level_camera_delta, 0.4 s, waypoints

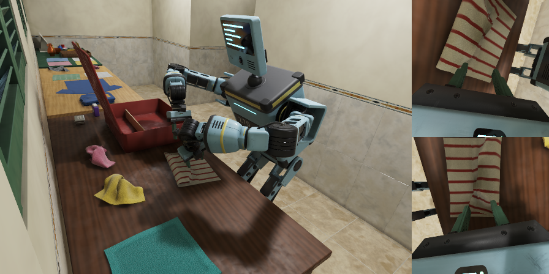R -88 530 1044, 12 94 -33, -84 -9 -54, 46. L -12 557 873, 10 88 46, 79 -35 50, 55. Base. Camera 654, 3 45 89, 100 -6 0

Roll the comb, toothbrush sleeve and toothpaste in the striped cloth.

R529516512513506503489 L525503511483510504488 B500501500
